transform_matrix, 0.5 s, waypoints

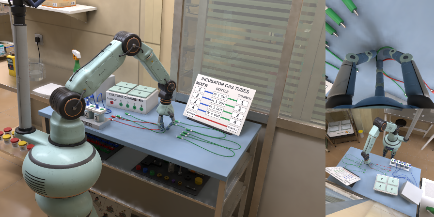R 497 -204 24, -1 0 -100, -36 93 0, 19, tips 0 -17 146, 15 9 146, -16 9 146. Base. Camera -963 -968 897, 80 43 -42, 49 -87 5
matrix: -0.931 -0.365 -0.009 0.497 -0.365 0.931 0.001 -0.204 0.008 0.004 -1.000 0.024; gripper: 0.019; thumb: 0.000 -0.017 0.146; index: 0.015 0.009 0.146; middle: -0.016 0.009 0.146
base: 0.000 0.000 0.000

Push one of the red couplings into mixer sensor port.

matrix: -0.931 -0.364 -0.008 0.497 -0.364 0.931 0.001 -0.204 0.007 0.004 -1.000 0.015; gripper: 0.020; thumb: 0.000 -0.018 0.146; index: 0.016 0.009 0.146
